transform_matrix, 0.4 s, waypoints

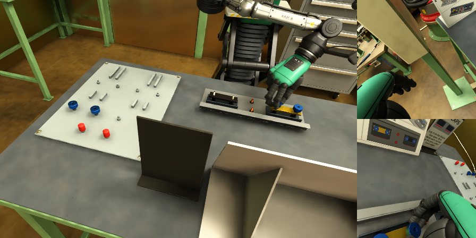R 505 6 42, 0 1 -100, 59 -81 0, 17, tips 16 31 124, 24 62 125, 5 64 125, -10 43 56, -22 42 51. L 352 481 229, 0 0 -100, -100 0 0, 96, tips 15 12 123, 21 -106 124, 4 -106 125, -13 -107 122, -28 -104 102. Base. Camera 1056 -263 457, -72 -3 -69, -10 99 6
right matrix: 0.805 0.593 0.002 0.505 0.593 -0.805 0.006 0.006 0.005 -0.003 -1.000 0.042; gripper: 0.017; thumb: 0.016 0.031 0.124; index: 0.024 0.062 0.125; middle: 0.005 0.064 0.125; ring: -0.010 0.043 0.056; little: -0.022 0.042 0.051
left matrix: -0.001 -1.000 0.001 0.352 -1.000 0.001 -0.002 0.481 0.002 -0.001 -1.000 0.229; gripper: 0.096; thumb: 0.015 0.012 0.123; index: 0.021 -0.106 0.124; middle: 0.004 -0.106 0.125; ring: -0.013 -0.107 0.122; little: -0.028 -0.104 0.102
base: 0.000 0.000 0.000

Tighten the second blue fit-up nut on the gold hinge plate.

right matrix: 0.293 0.956 0.002 0.507 0.956 -0.293 -0.001 0.006 -0.001 0.002 -1.000 0.042; gripper: 0.020; thumb: 0.016 0.030 0.124; index: 0.024 0.064 0.125; middle: 0.005 0.065 0.125; ring: -0.010 0.042 0.056; little: -0.021 0.041 0.052
left matrix: -0.001 -1.000 0.001 0.352 -1.000 0.001 -0.003 0.481 0.003 -0.001 -1.000 0.229
